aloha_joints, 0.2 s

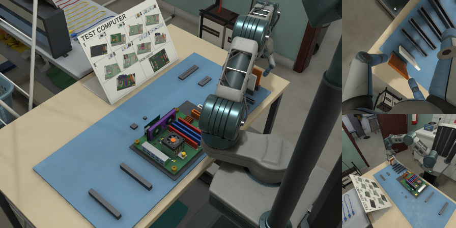R joints -23 95 47 65 0 68 -71, 367 -405 111, 0 0 -100, 100 -1 0, 80, tips 0 -50 157, 124 0 138, 0 50 157, -124 0 138. Torso joints 580. Base. Camera -167 724 1070, 46 -52 -72, -75 -66 1
[-0.405, 1.660, 0.821, 1.128, -0.006, 1.195, -1.239, 0.50, 0.000, -0.050, 0.157, 0.124, 0.000, 0.138, 0.000, 0.050, 0.157, -0.124, 0.000, 0.138, 0.580, 0.000, 0.000, 0.000]

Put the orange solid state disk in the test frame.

[-0.423, 1.677, 0.852, 1.122, -0.005, 1.169, -1.238, 0.50, 0.000, -0.050, 0.157, 0.123, 0.000, 0.139, 0.000, 0.050, 0.157, -0.124, 0.000, 0.138, 0.582, 0.000, 0.000, 0.000]
